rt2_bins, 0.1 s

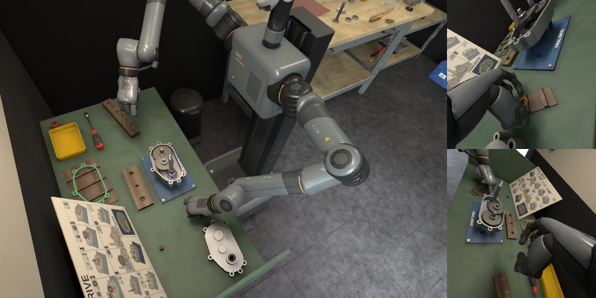R 535 -135 1014, 1 0 -100, 58 81 0, 7, tips 17 30 108, 25 63 109, 6 44 75, -13 40 66. L 479 275 835, 0 0 -100, -76 65 0, 13, tips 17 -26 108, 26 -67 109, 6 -44 75, -13 -40 67. Base. Camera 683 600 1807, -37 -44 -82, -85 52 10

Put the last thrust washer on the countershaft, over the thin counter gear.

0 128 128 128 128 128 128 237 128 128 128 128 128 128 128 128 128 128 128 128 128 128 128 128 128 128 228 128 128 128 128 128 128 128 128 129 128 128 128 128 128 128
